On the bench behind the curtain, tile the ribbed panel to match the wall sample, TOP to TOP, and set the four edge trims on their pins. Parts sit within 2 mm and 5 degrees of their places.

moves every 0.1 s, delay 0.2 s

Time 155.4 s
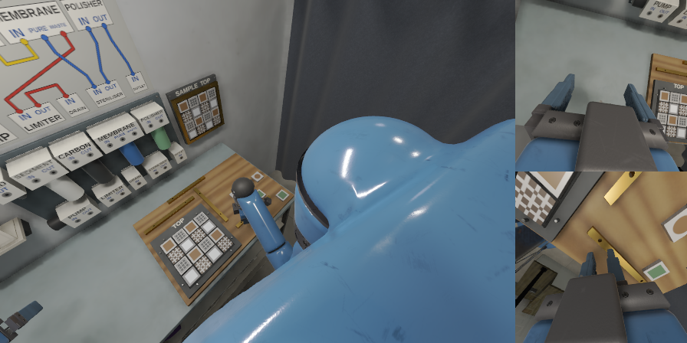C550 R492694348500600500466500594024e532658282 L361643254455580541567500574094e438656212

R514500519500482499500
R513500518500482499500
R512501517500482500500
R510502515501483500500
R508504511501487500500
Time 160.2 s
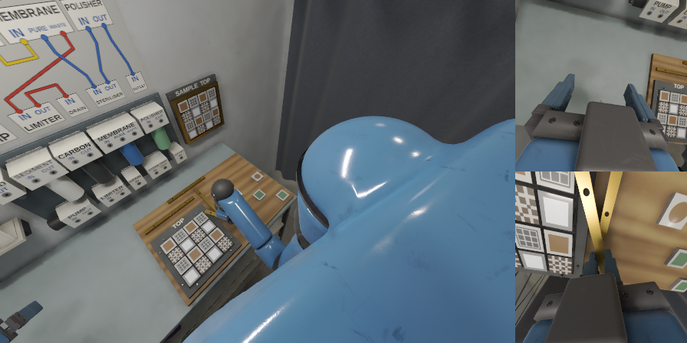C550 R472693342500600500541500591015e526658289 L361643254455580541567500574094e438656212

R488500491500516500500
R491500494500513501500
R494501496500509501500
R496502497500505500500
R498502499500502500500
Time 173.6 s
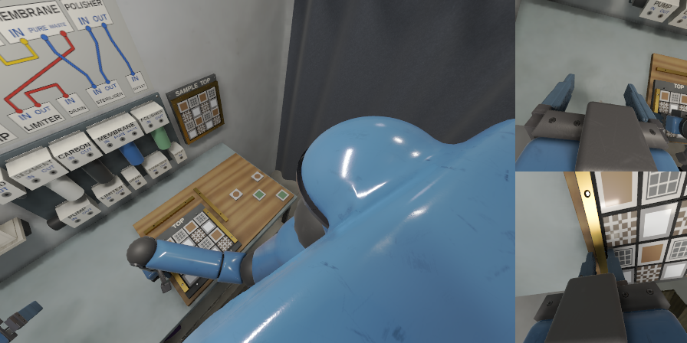C550 R424697295500600500568500573024e502654287 L361643254455580541567500574094e438656212

R500491500
R499492503500504500500
R498495507500509499500
R495498512500513500500
R493500516500517500500
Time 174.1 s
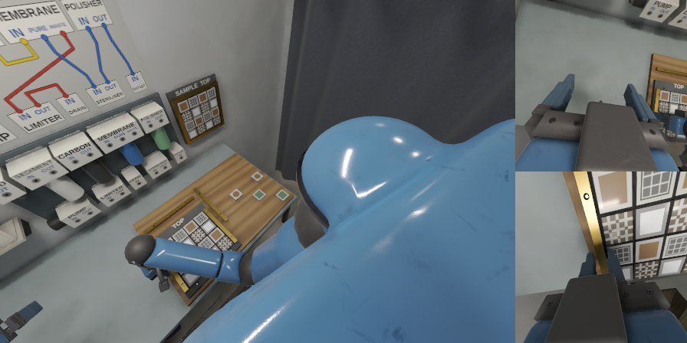C550 R423694297501600500574500567024e501653288 L361643254455580541567500574094e437656212

R492500520500518500500
R491499524500518500500
R490499525500519500500
R489500525500519500500
R490500525500518500500
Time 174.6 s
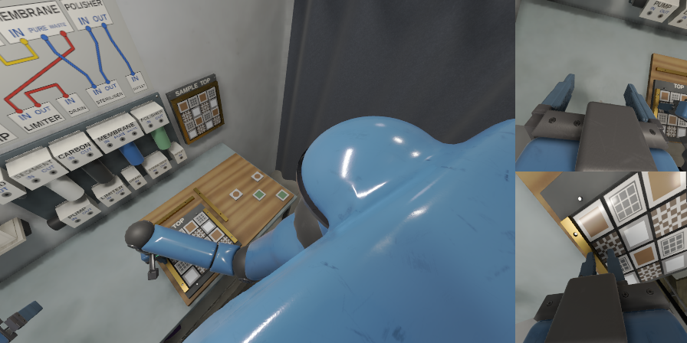C550 R419694308500600499592500540024e495651292 L361643254455580541567500574094e437656212

R490499525501518500500
R490499525501519500500
R490500525500519501500
R490500524500518501500
R490499524501518500500
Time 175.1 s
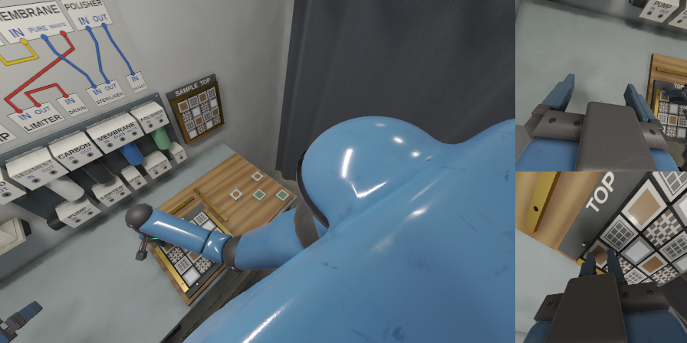C550 R412694323500600499600500502024e488647298 L361643254455580541567500574094e438656212

R490499525501519500500
R490500525500518500500
R490499525500518500500
R490499525500518500500
R490499525501519501500
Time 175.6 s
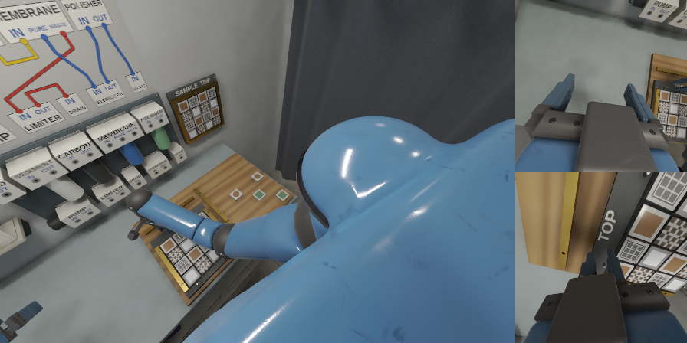C550 R407694337500600499594499467024e481641305 L361643254455580541567500574094e438656212

R491500524501519501500
R491501522500518500500
R492501519500516500500
R494503515501513500500
R497506510500509500500
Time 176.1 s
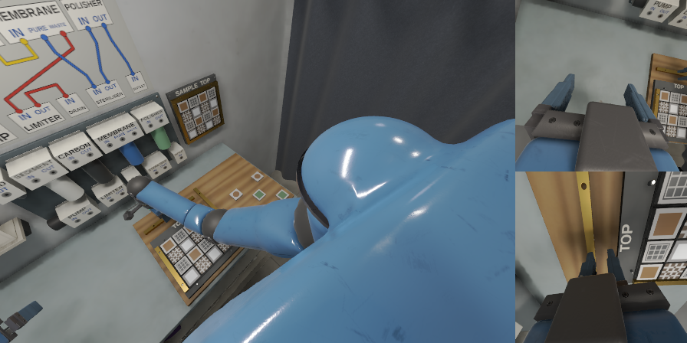C550 R402694348500600500579500439024e473633313 L361643254455580541567500574094e437656212

R498505505500505501500
R499503502
hold
R500499501
hold
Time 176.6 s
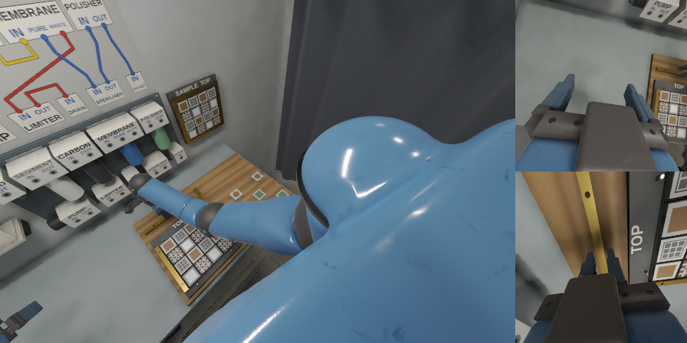C550 R401697351500600500573500432024e472630315 L361643254455580541567500574094e437656212

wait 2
R499506500
R499511499
R499510499
R500508500
R500504500
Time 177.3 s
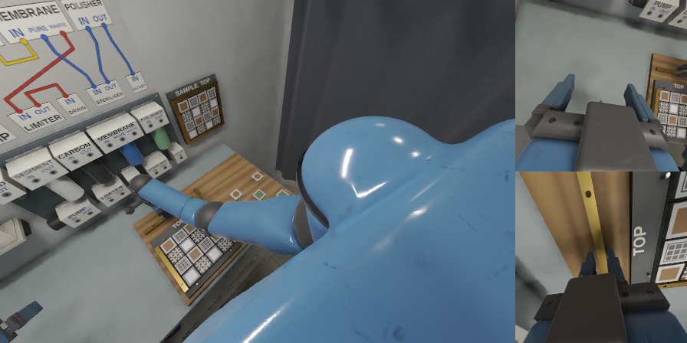C550 R400700351500600500574500432024e471629315 L361643254455580541567500574094e437656212

hold
hold
R500500500500500500476
hold
hold
hold
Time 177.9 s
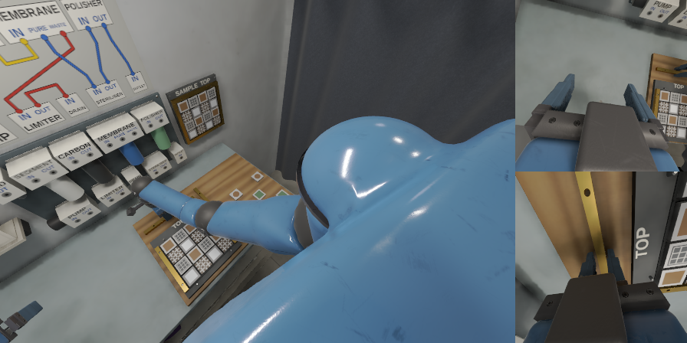C550 R400701351500600500574500432021e470629315 L361643254455580541567500574094e437656212

hold
hold
R501498500
R501490500
R502481498
R513480487
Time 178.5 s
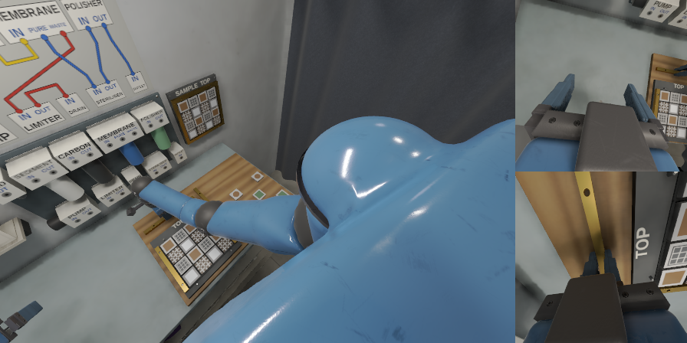C550 R400700351499600500574500432015e471629315 L361643254455580541567500574094e438656212

R526484475
R534493469
R534499468500500499500
R525502477
R513503488
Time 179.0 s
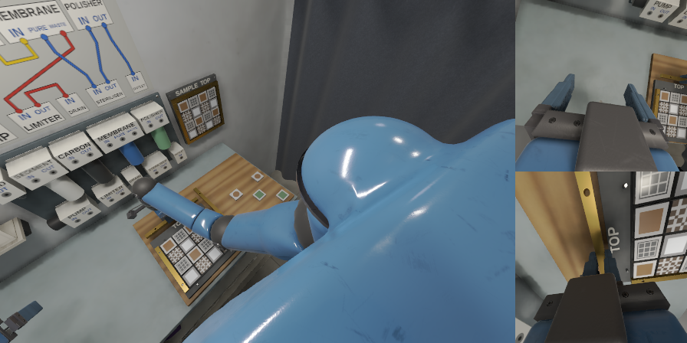C550 R412693341499600500573501432015e486644305 L361643254455580541567500574094e437656212

R505502495
hold
hold
R500499499
hold
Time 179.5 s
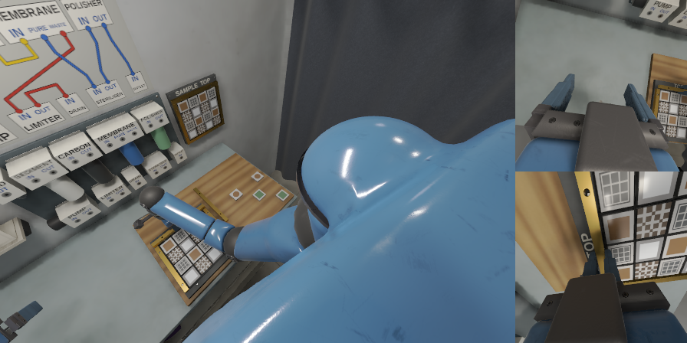C550 R417694336500600500573500432015e490646303 L361643254455580541567500574094e438656212

hold
hold
hold
R500501500
R501503500
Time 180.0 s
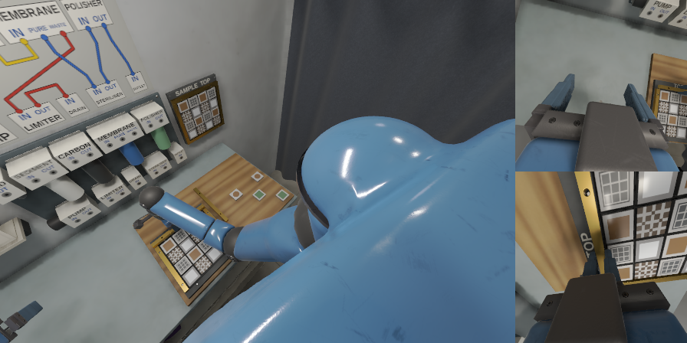C550 R417694335500600500573500432015e489646303 L361643254455580541567500574094e438656212

R501504500
R501504500
R501504499
R501504500500500500510
R500502500500500500509
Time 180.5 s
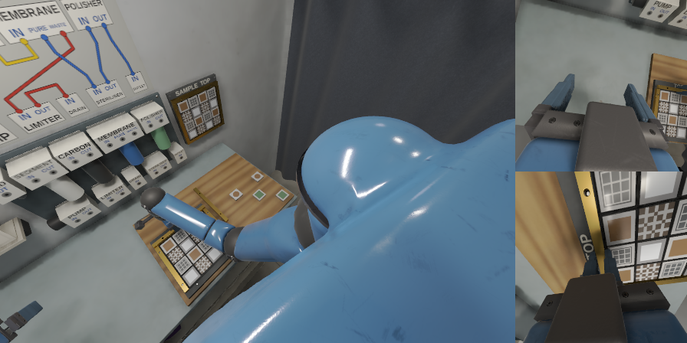C550 R417697335500600500574500432015e490647303 L361643254455580541567500574094e438656212

hold
hold
hold
hold
R500499500
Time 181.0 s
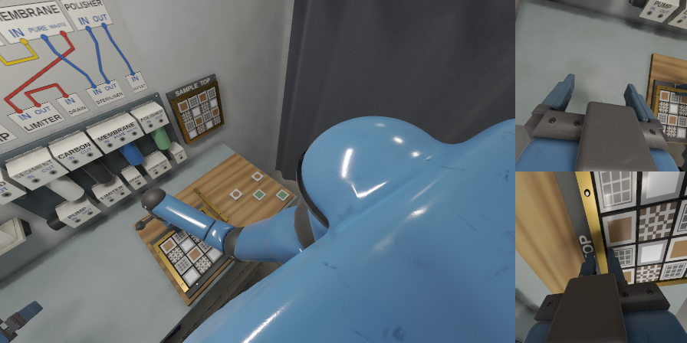C550 R417697335500600500573500432024e490647303 L361643254455580541567500574094e437656212

R500495500
R501491500500499500500
R502492502500496500500
R504496503500492500500
R507498506500487500500
R510499508500483500500
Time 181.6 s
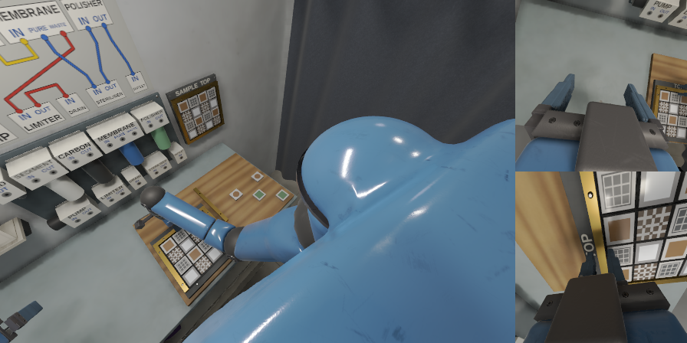C550 R418694337500600500579500439024e490647303 L361643254455580541567500574094e437656212

R512500511500482500500
R513500512500481500500
R514500512500481500500
R514500513500482499500
R514499513500482499500
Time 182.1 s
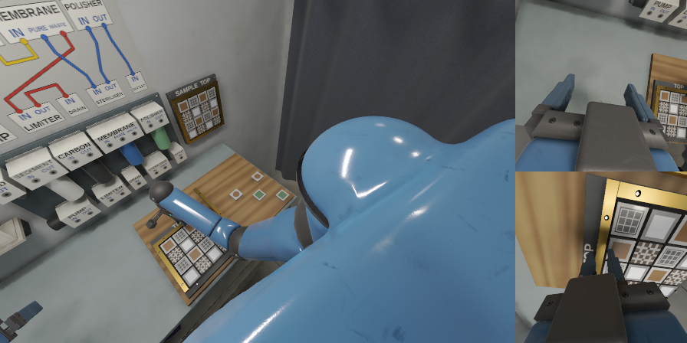C550 R425694342500600500595500467024e494648304 L361643254455580541567500574094e437656212

R514499513500482500500
R514500513500481500500
R514500513500481500500
R514500512500482500500
R514500512500482500500
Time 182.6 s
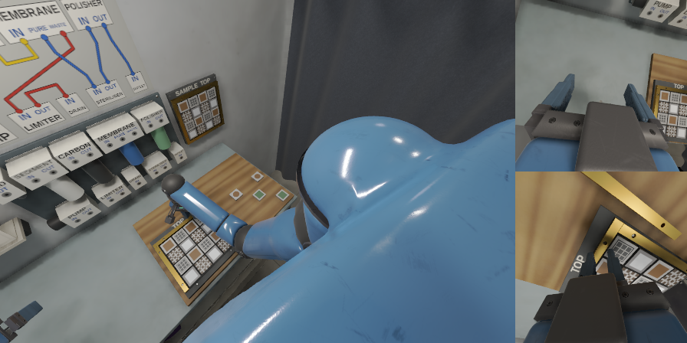C550 R432694350500600500600500503024e498649306 L361643254455580541567500574094e437656212

R514500513501482500500
R514499513501481500500
R514499513500481500500
R514500512500482500500
R514500512500482499500
